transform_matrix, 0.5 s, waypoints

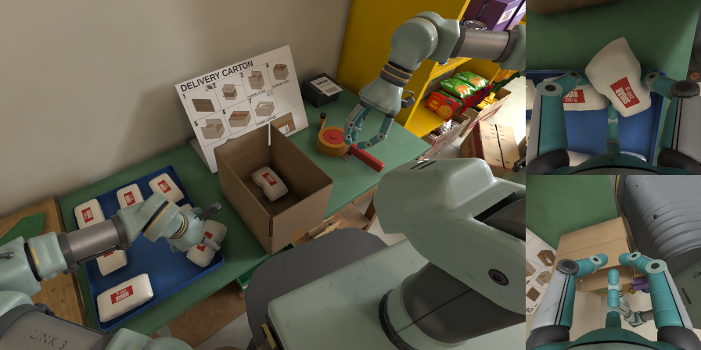R 390 -222 258, -9 42 -91, -82 49 30, 20, tips 0 -18 146, 16 9 147, -15 9 147. L 405 197 47, 19 -26 -95, -81 -59 0, 71, tips 0 48 146, 36 -22 146, -34 -21 146. Base. Camera 24 168 733, 58 -23 -78, -39 -92 -2
right matrix: -0.571 -0.816 -0.086 0.390 -0.765 0.492 0.415 -0.222 -0.296 0.303 -0.906 0.258; gripper: 0.020; thumb: 0.000 -0.018 0.146; index: 0.016 0.009 0.147; middle: -0.015 0.009 0.147
left matrix: 0.561 -0.806 0.191 0.405 -0.764 -0.592 -0.256 0.197 0.319 -0.002 -0.948 0.047; gripper: 0.071; thumb: 0.000 0.048 0.146; index: 0.036 -0.022 0.146; middle: -0.034 -0.021 0.146
base: 0.000 0.000 0.000

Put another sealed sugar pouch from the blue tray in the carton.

right matrix: -0.571 -0.816 -0.086 0.390 -0.765 0.492 0.414 -0.222 -0.296 0.303 -0.906 0.258; index: 0.015 0.009 0.147
left matrix: 0.560 -0.806 0.190 0.405 -0.764 -0.592 -0.257 0.197 0.320 -0.001 -0.947 0.056; gripper: 0.037; thumb: 0.000 0.034 0.145; index: 0.022 -0.013 0.144; middle: -0.022 -0.012 0.144
